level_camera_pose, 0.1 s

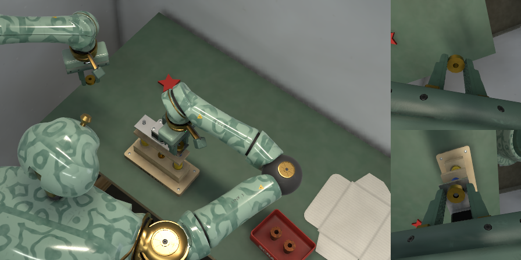R 15 1386 759, 0 100 0, -64 0 -77, 35. L -228 1339 931, 0 100 1, -96 1 -29, 26. Base. Camera 1578, 4 86 50, 100 -4 0
R504846440500600500436500423035 L443835483500600501404501471026 B500500500

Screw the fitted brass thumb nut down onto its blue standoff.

R504846440500600500445500417035 L443835483500600501404501471000
